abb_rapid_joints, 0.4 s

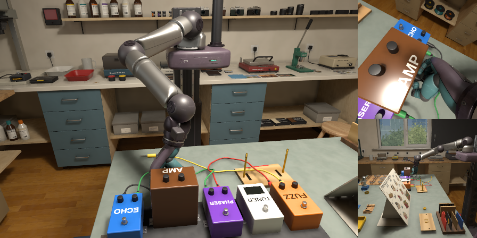R joints 48 106 77 70 58 -70 -50, 633 -130 51, 27 37 -89, 2 -93 -38, 13, tips 16 27 106, 17 66 108, 7 44 67, -10 40 59, -22 41 53. Torso joints 906. Base. Camera 1133 -159 499, -91 8 -41, 10 100 -1
MoveAbsJ [47.5,106.1,76.8,70.4,58.3,-70.0,-50.1], vmax, fine, tool0;
g_MoveTo 12.8;
Set_thumb [16.1,27.3,106.3];
Set_index [17.3,66.4,107.5];
Set_middle [6.6,43.7,67.2];
Set_ring [-9.8,40.0,58.5];
Set_little [-22.0,40.7,53.0];
Set_torso [906.0];
Set_base [0.0,0.0,0.0];

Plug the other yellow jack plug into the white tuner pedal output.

MoveAbsJ [52.7,105.5,75.2,84.8,48.5,-78.9,-26.8], vmax, fine, tool0;
g_MoveTo 12.4;
Set_thumb [16.8,27.7,105.7];
Set_index [17.0,67.1,107.5];
Set_middle [6.6,43.7,74.0];
Set_ring [-9.8,40.3,63.9];
Set_little [-21.7,39.8,58.0];
Set_base [-0.3,0.0,0.0];
